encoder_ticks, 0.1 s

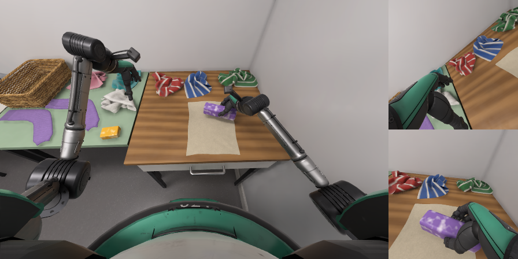R joints 20 31 -27 105 22 -60 60, 546 -134 874, 14 45 -88, 96 -29 0, 42, tips 15 18 124, 21 75 126, 4 75 125, -13 75 121, -27 84 109. L joints 34 24 -9 108 22 -96 15, 544 243 1008, 0 0 -100, -100 0 0, 96, tips 15 12 123, 21 -106 124, 4 -106 125, -13 -107 122, -28 -104 102. Torso joints 302. Base. Head 0 52. Camera 105 0 1346, 57 0 -82, 0 -100 0
2280,2397,1743,3238,2303,1366,2727,42,15,18,124,21,75,126,4,75,125,-13,75,121,-27,84,109,2430,2317,1947,3280,2299,953,2220,96,15,12,123,21,-106,124,4,-106,125,-13,-107,122,-28,-104,102,302,0,0,2048,2048,2634

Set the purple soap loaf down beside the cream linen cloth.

2280,2422,1721,3247,2385,1396,2641,27,17,48,116,20,55,121,4,68,124,-12,72,121,-27,85,109,2430,2317,1947,3281,2299,953,2220,96,15,12,123,21,-106,124,4,-106,125,-13,-107,122,-28,-104,102,302,0,0,2048,2048,2634
